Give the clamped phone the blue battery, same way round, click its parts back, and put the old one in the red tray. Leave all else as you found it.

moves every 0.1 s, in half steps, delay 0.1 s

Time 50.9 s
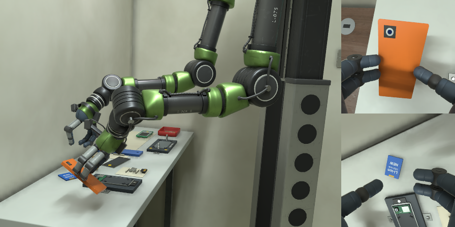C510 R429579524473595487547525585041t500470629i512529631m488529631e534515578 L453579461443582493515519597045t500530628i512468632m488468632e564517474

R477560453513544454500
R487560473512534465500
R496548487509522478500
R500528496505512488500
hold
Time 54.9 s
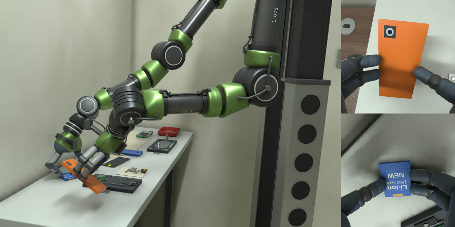C510 R425602517499600498571502570031t500475629i512523631m488523631e504499561 L453579461443582493515519597045t500530628i512468632m488468632e564517474

R503448501501496502500
R508444503498482510500t500506497i500496498m500496498
R512450501494464519500
R516462501491448527500t500507497i500495498m500495498
R520470499491440531500 Lt500478489i500521490m500521490
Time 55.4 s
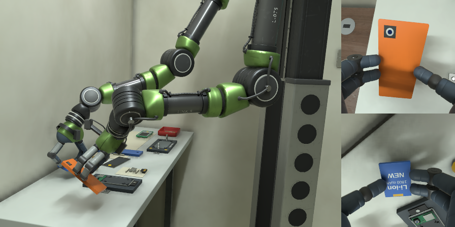C510 R426593517493600497562507578031t500476629i512523631m488523631e512505565 L453579461443582493515519597045t500530628i512468632m488468632e564517474

R523476497493438535500t500508497i500494498m500494498
R525478496494436537500
R529482495496436538500
R530484494499436538500
R530488494503436538500
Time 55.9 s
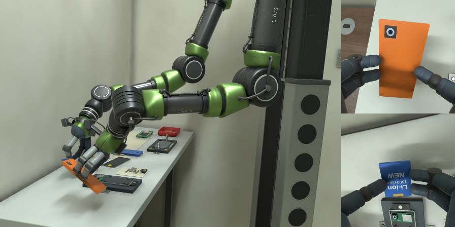C510 R430589516473595485519520596030t500476629i512523631m488523631e523511572 L453579461443582493515519597045t500531629i512469631m488469631e564517474

R532490493505438538500
R532492493510438538500
R534494492512438537500
R534496492514438538500
R534496492516438537500
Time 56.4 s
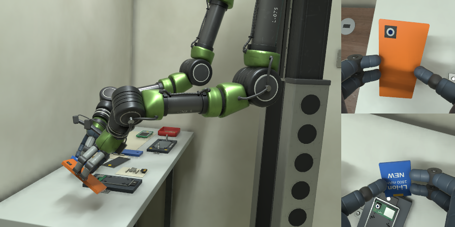C510 R436587514458587475472514595030t500476629i512523631m488523631e530513575 L453579461443582493515519597045t500531629i512469631m488469631e564517474

R534496492520438535500
R536498491523438533500
R534498492527438531500 L501498493
R536500491529440530500 L499498485497500499500
R536498491529440528500 L496498475
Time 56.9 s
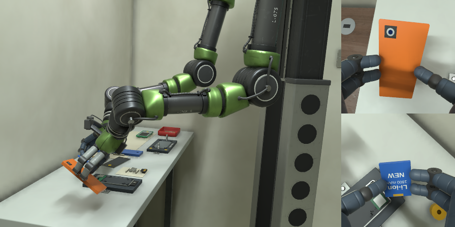C510 R442586512450581468436492577030t500476629i512523631m488523631e534514576 L453579461443582493515519597045t500531629i512469631m488469631e564517474

R536498491533440526500 L494498470496498500500
R533498490536440522500 L494498465496498500500
R533498490537440520500 L494500465495498498500
R533498490538440517500 L495500467495498498500
R533496490538440514500 L496498469
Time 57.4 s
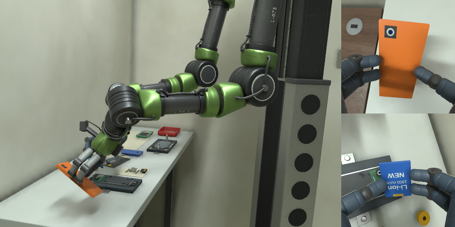C510 R449586509451580465414462534030t500476629i512523631m488523631e536515575 L452579454444582490514522597045t500531629i512469631m488469631e561516473

R531496491540440509500 L496498473496498500500
R531498491541438506500 L498498479
R531498491542438504500 L500498487
R530498489541438502500 L501498493
R530496489539440498500
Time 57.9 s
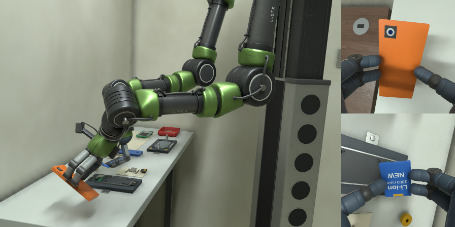C510 R456586507460586469413454483030t500476629i512523631m488523631e533513571 L451579449444582488513524596045t500531629i512469631m488469631e559516471

R530498489538440495500
R529498490538438492500
R529500490538438490500 L501498502
R527502491536438487500
R529504490535438485500
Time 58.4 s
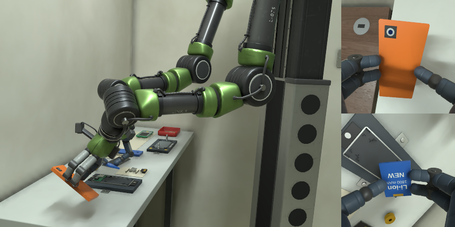C510 R462587505476595479429468437030t500476629i512523631m488523631e527510563 L450579449444582487513524596045t500531629i512469631m488469631e559516471

R527508491534436483500
R524510490533436481500
R519516493530436479500
R515520495527440478500
R510530497520454481500
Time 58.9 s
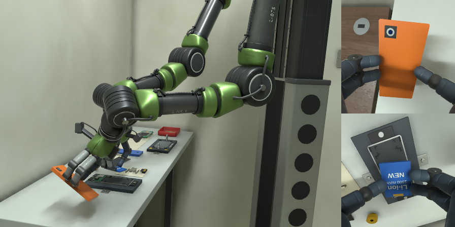C510 R467589503495600495462493408030t500476629i512523631m488523631e520504550 L450579449444582487513524596045t500531629i512469631m488469631e559516471

R506534499514472488500
R504526503506486495500
hold
hold
hold
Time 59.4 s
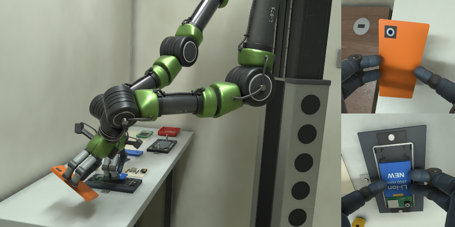C510 R468595503502600502478502402030t500476629i512523631m488523631e513495540 L450579449444582488513524596045t500531629i512469631m488469631e559516471

hold
hold
R503506501
R502510504
R502514504
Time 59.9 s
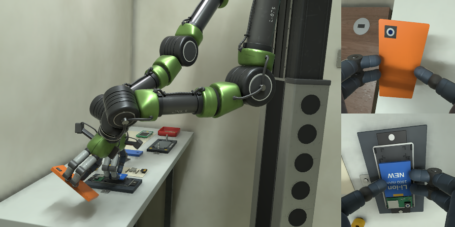C510 R468595503502600502479502402030t500476629i512523631m488523631e513495540 L450579449444582488513524596045t500531629i512469631m488469631e559516471

R502512504
R502510504
R504508503
hold
R504502503
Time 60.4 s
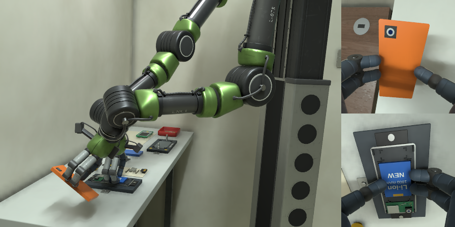C510 R468598504502600502479502402030t500476629i512523631m488523631e510491537 L450579449444582487513524596045t500531629i512469631m488469631e559516471

Rt500509496
hold
hold
R502496504499500498500
R502494504
hold
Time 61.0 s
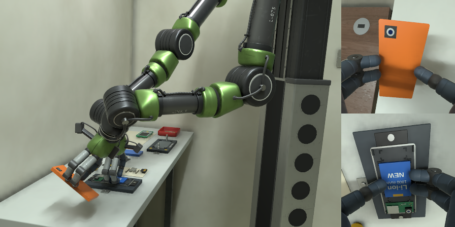C510 R468598503502600502479502402030t500476629i512523631m488523631e509490536 L450579449444582487513524596045t500531629i512469631m488469631e559516471

R504498503
R504500503
R503502501
hold
Re482474482
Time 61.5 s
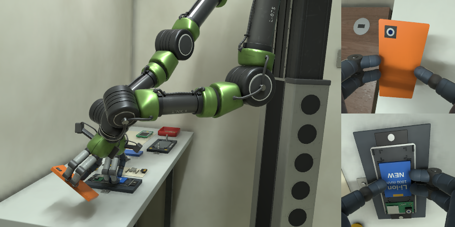C510 R468598503503600502479502402030t500476629i512523631m488523631e509489536 L450579449444582487513524596045t500531629i512469631m488469631e559516471

hold
hold
hold
hold
R504496503499500498500e489486492
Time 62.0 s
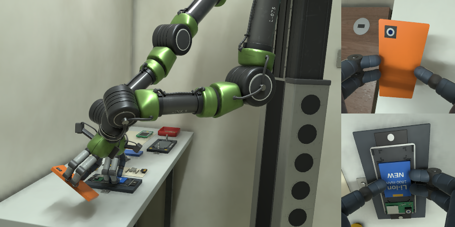C510 R468598503503600502479502402030t500475629i512523631m488523630e507486533 L451579449444582487513524596045t500531629i512469631m488469631e559516471

R504494503e483476484
Re489486492
R504496503499500498500
R504498503
R504498504
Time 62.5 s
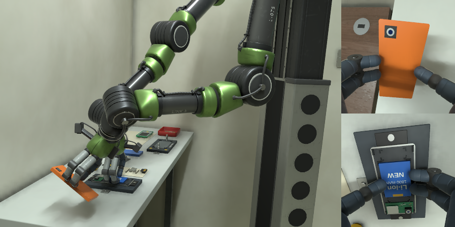C510 R468598503504600502479503402030t500475629i512523631m488523631e505484532 L450579449444582488513524596045t500531629i512469631m488469631e559516471

hold
hold
hold
Rt500505498i500497499m500497499
Rt500501500i500500501m500499500
Rt500498500i500502500m500502500
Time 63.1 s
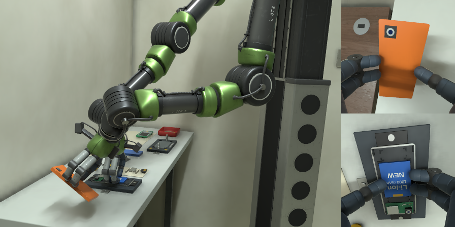C510 R468598503504600502479502402030t500476629i512523631m488523631e506485533 L450579449444582488513524596045t500531629i512469631m488469631e559516471

Rt500497500i500503500m500503500
Rt500496500i500503500
Rm500502500
Rt500499500i500502500
Rm500501500
R501496502e503510505
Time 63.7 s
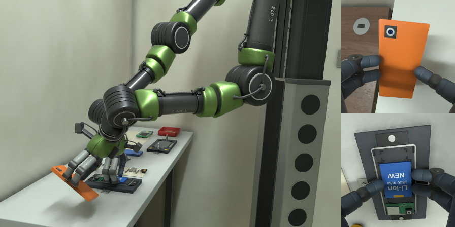C510 R468598504504600502479502402038t500472629i512527631m488526631e506485533 L450579449444582487513524596045t500531629i512469631m488469631e559516471

R501492502i500500499e516530519
R501484502499506503500t500501500i500499499m500499500e537560542
R502474504495512507500t500503499i500497499m500497499
R505468506490522512500t500501500i500499500m500499500
R511468513482536518500t500504499i500497499m500497499
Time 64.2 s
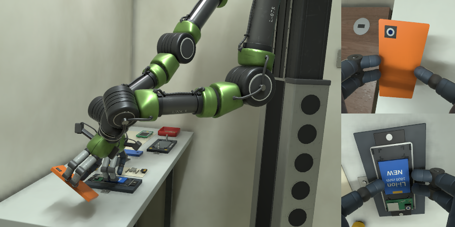C510 R467596503502600500475501403035t500473629i512526630m488525630e511493538 L450579449444582488513524596045t500531629i512469631m488469631e559516471

R514472520473550522500t500500501i500500501m500500501
R517478525468558525500t500503499i500498499m500498499
R519484529465562524500t500500501i500500501m500500501
R519488529461562521500t500503499i500497499m500497499
R520492530460562518500t500500501i500499501m500500501
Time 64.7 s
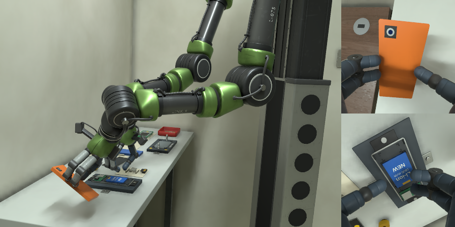C510 R469591506486598486448480417031t500476629i512524630m488524630e527509558 L450579449444582488513524596045t500531629i512469631m488469631e559516471

R518494531458562514500
R520496530458562510500
R520498532456562506500
R520500532456562502500
R520500532455562500500
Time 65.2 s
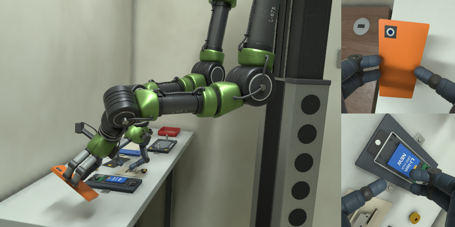C510 R473590512465588468420454461031t500476630i512523631m488524631e542516575 L450579449444582488513524596045t500531629i512469631m488469631e559516471

R520500532457562495500
R520500532457562490500
R520500532459562485500
R519500533461562479500
R519500533463562476500
